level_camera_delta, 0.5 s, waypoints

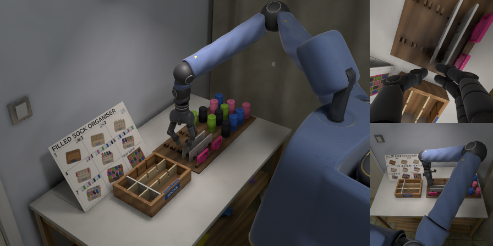R -11 1068 1427, 1 100 0, 97 -1 -26, 15, tips 0 -20 177, 15 18 178, -15 18 178. Base. Camera 1960, 0 56 83, 100 0 0

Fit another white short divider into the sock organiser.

R552513580500540501501t500500500i500500500m500500500 B500500500
